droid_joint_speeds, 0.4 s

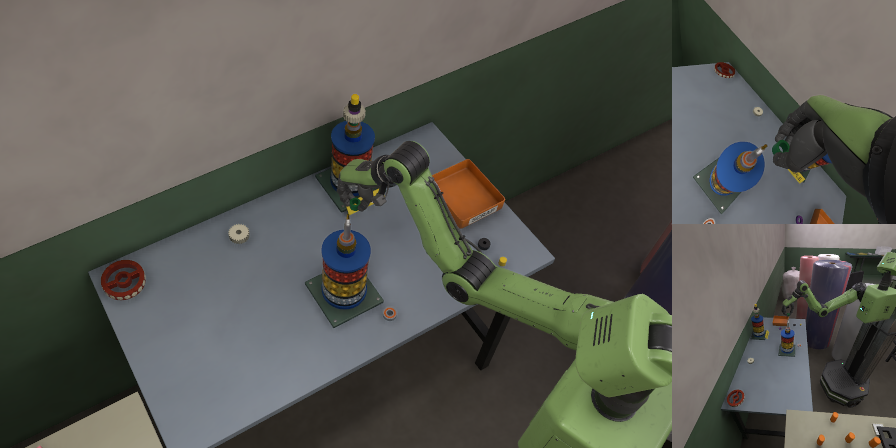R joints 62 0 83 -108 -1, 675 -151 374, 0 0 -100, 100 2 0, 16, tips 15 31 124, 24 61 126, 7 63 126, -10 42 56. Torso joints 663. Base. Camera 123 600 1590, 37 -45 -81, -76 -65 2

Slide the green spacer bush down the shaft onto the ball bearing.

[0.01, -0.02, -0.03, 0.03, 0.00, 0.99, 0.000, 0.000, 0.000, 0.000, 0.000, 0.000, 0.000, 0.000, 0.000, 0.000, 0.000, 0.000, 0.000, 0.000, 0.000, 0.000]
